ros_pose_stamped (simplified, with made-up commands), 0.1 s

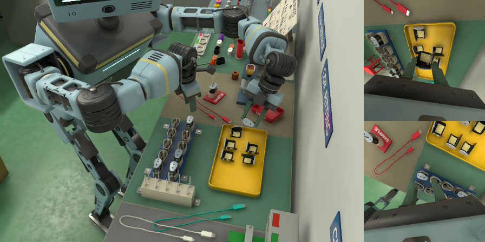R 422 66 937, 4 17 -98, 88 -47 -5, 36. L 612 146 919, -16 -33 -93, 97 11 -20, 39. Base. Camera 991 -685 1720, -46 57 -67, 78 63 0
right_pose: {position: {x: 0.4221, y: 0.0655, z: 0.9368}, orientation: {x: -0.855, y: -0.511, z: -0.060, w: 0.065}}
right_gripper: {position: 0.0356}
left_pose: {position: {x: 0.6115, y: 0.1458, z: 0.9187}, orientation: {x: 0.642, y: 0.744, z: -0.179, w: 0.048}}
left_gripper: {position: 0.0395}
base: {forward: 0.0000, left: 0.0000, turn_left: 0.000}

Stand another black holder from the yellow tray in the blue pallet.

right_pose: {position: {x: 0.4311, y: 0.0566, z: 0.9545}, orientation: {x: -0.780, y: -0.613, z: -0.097, w: 0.080}}
left_pose: {position: {x: 0.5948, y: 0.1168, z: 0.9397}, orientation: {x: 0.665, y: 0.705, z: -0.225, w: 0.099}}
left_gripper: {position: 0.0336}
base: {forward: 0.0001, left: -0.0002, turn_left: 0.000}
